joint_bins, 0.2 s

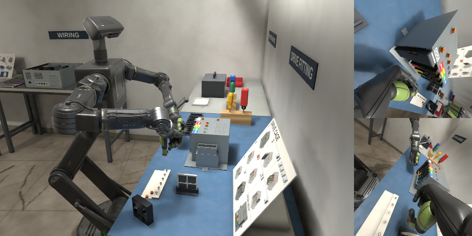R joints 65 88 -72 107 121 -64 -63, 368 -355 143, 0 1 -100, 30 95 1, 9, tips 18 30 107, 18 64 108, 6 43 74, -10 40 66, -21 39 60. L joints 63 40 -98 114 -147 17 -6, 407 -63 111, -1 -100 4, -53 4 85, 0, tips 15 -44 124, 21 -54 125, 4 -51 125, -13 -51 121, -28 -53 109. Torso joints 420. Base. Camera 457 -1319 676, -5 93 -37, 100 4 -3

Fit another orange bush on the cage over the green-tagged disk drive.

114 136 118 116 141 126 78 24 128 128 128 128 128 128 128 128 128 128 128 128 128 128 128 128 128 128 128 128 128 128 0 128 128 128 128 128 128 128 128 128 128 128 128 128 128 128 128 128 128 128
